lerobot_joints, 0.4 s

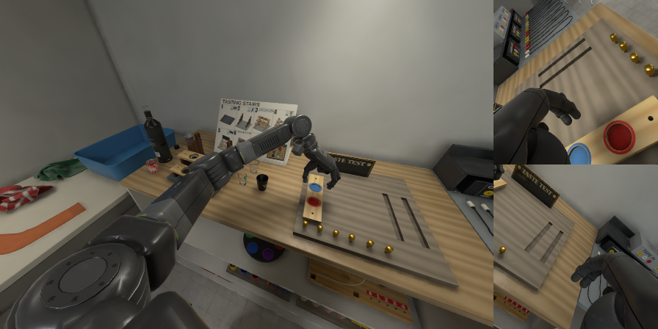R joints 124 82 -95 127 88 -72 32, 401 -302 233, 9 2 -100, 96 26 9, 72, tips 15 3 125, 24 90 126, 6 90 125, -10 40 66, -21 39 59. L joints 77 29 -57 69 91 -79 -40, 583 123 99, -1 0 -100, -29 96 0, 66, tips 15 -6 124, 23 -87 125, 6 -87 125, -10 -40 66, -22 -39 60. Torso joints 286. Base. Head 37 34. Camera 86 52 511, 63 50 -59, 60 -80 -3
{"right_j1.pos": 124.0, "right_j2.pos": 81.9, "right_j3.pos": -94.8, "right_j4.pos": 126.5, "right_j5.pos": 87.6, "right_j6.pos": -72.2, "right_j7.pos": 32.3, "right_grip.pos": 75, "right_thumb_x.pos": 15.2, "right_thumb_y.pos": 2.9, "right_thumb_z.pos": 124.6, "right_index_x.pos": 23.9, "right_index_y.pos": 89.9, "right_index_z.pos": 125.5, "right_middle_x.pos": 6.4, "right_middle_y.pos": 90.0, "right_middle_z.pos": 125.5, "right_ring_x.pos": -10.2, "right_ring_y.pos": 40.5, "right_ring_z.pos": 65.9, "right_little_x.pos": -21.4, "right_little_y.pos": 38.8, "right_little_z.pos": 59.3, "left_j1.pos": 76.6, "left_j2.pos": 29.1, "left_j3.pos": -57.2, "left_j4.pos": 68.6, "left_j5.pos": 91.0, "left_j6.pos": -78.5, "left_j7.pos": -39.8, "left_grip.pos": 69, "left_thumb_x.pos": 14.8, "left_thumb_y.pos": -5.8, "left_thumb_z.pos": 124.2, "left_index_x.pos": 23.4, "left_index_y.pos": -86.9, "left_index_z.pos": 125.2, "left_middle_x.pos": 6.2, "left_middle_y.pos": -87.0, "left_middle_z.pos": 125.0, "left_ring_x.pos": -9.8, "left_ring_y.pos": -40.1, "left_ring_z.pos": 65.8, "left_little_x.pos": -21.7, "left_little_y.pos": -38.7, "left_little_z.pos": 59.6, "t1.pos": 285.8, "forward.pos": 0.0, "left.pos": 0.0, "turn_left.pos": 0.0, "pan.pos": 37.2, "tilt.pos": 34.4}

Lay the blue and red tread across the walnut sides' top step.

{"right_j1.pos": 124.0, "right_j2.pos": 82.0, "right_j3.pos": -94.8, "right_j4.pos": 126.5, "right_j5.pos": 87.6, "right_j6.pos": -72.1, "right_j7.pos": 32.3, "right_grip.pos": 75, "right_thumb_x.pos": 15.3, "right_thumb_y.pos": 2.9, "right_thumb_z.pos": 124.6, "right_index_x.pos": 23.8, "right_index_y.pos": 90.1, "right_index_z.pos": 125.5, "right_middle_x.pos": 6.3, "right_middle_y.pos": 90.2, "right_middle_z.pos": 125.5, "right_ring_x.pos": -10.3, "right_ring_y.pos": 40.6, "right_ring_z.pos": 65.2, "right_little_x.pos": -21.6, "right_little_y.pos": 38.7, "right_little_z.pos": 58.7, "left_j1.pos": 76.6, "left_j2.pos": 27.8, "left_j3.pos": -58.7, "left_j4.pos": 65.8, "left_j5.pos": 92.0, "left_j6.pos": -77.5, "left_j7.pos": -43.1, "left_grip.pos": 69, "left_thumb_x.pos": 15.1, "left_thumb_y.pos": -6.0, "left_thumb_z.pos": 123.9, "left_index_x.pos": 23.3, "left_index_y.pos": -86.9, "left_index_z.pos": 125.2, "left_middle_x.pos": 6.1, "left_middle_y.pos": -87.0, "left_middle_z.pos": 124.9, "left_ring_x.pos": -9.9, "left_ring_y.pos": -40.1, "left_ring_z.pos": 65.2, "left_little_x.pos": -21.5, "left_little_y.pos": -38.7, "left_little_z.pos": 59.6, "t1.pos": 286.2, "forward.pos": -0.1, "left.pos": 0.1, "turn_left.pos": 0.0, "pan.pos": 37.2, "tilt.pos": 34.4}
